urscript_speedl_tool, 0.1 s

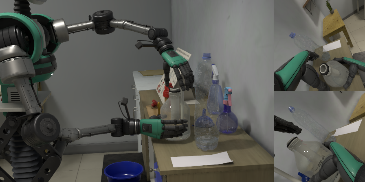R 127 399 1307, 84 0 55, 55 -1 -84, 96, tips 15 -14 122, 21 109 122, 4 109 122, -12 108 121, -28 106 101. L 135 267 1311, 10 99 2, -47 3 88, 96, tips 15 12 123, 21 -106 124, 4 -107 125, -13 -106 122, -28 -105 102. Base. Camera 1331, -1 21 98, 100 5 0

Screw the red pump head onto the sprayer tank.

speedl(in_tool([0.000, 0.000, 0.000, 0.00, 0.00, 0.00]), a=5) # right
rq_move(6) # right
set_thumb([0.000, 0.000, 0.000]) # right
set_index([0.000, 0.000, 0.000]) # right
set_middle([0.000, 0.000, 0.000]) # right
set_ring([0.000, 0.000, 0.000]) # right
set_little([0.000, 0.000, 0.000]) # right
speedl(in_tool([-0.095, 0.077, -0.021, -0.03, -0.01, -0.35]), a=5) # left
rq_move(0) # left
set_thumb([0.000, -0.061, 0.010]) # left
set_index([0.002, 0.046, 0.012]) # left
set_middle([0.000, 0.021, 0.002]) # left
set_ring([0.004, 0.014, 0.003]) # left
set_little([0.000, 0.000, 0.000]) # left
set_base([0.000, 0.000, 0.00])
